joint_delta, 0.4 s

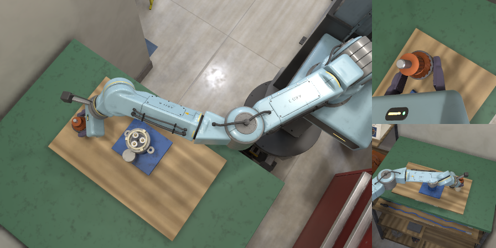R joints 18 85 -89 57 -51 -59 -22, 654 -568 100, 52 -54 -66, -72 -69 0, 49. Torso joints 516. Base. Camera 660 -175 975, -19 -14 -97, -59 81 0

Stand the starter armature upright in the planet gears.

R476448477535482447524490 B500500500
